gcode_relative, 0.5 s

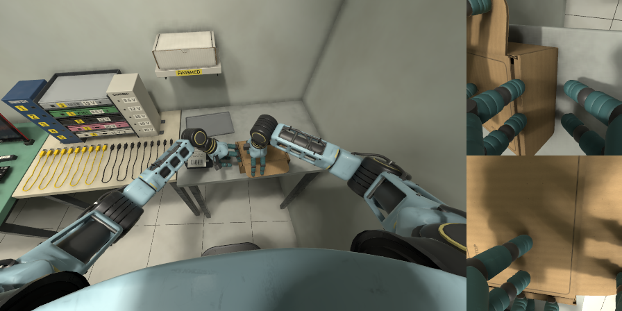R 485 -140 882, 19 0 -98, -98 -3 -19, 80, tips 19 -18 131, 19 78 125, -19 78 126, -19 -21 128. L 495 -53 860, 3 -61 -79, -3 79 -61, 34, tips 18 25 131, 19 -25 131, -19 -25 131, -19 25 131. Base. Head -7 57. Camera 118 -8 1480, 54 -6 -84, -12 -99 0

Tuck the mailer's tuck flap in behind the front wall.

T1 G91 G1 X-9.1 Y-0.1 Z-7.6 A0.8 B-20.1 C-0.1 S79.5
T1 M100 (index) 0.0 -0.1 1.4
T1 M100 (middle) 0.0 3.6 -1.4
T2 G91 G1 X-0.4 Y-0.2 Z0.2 A0.0 B0.0 C0.0 S19.4
T2 M100 (middle) 0.0 -0.7 1.8
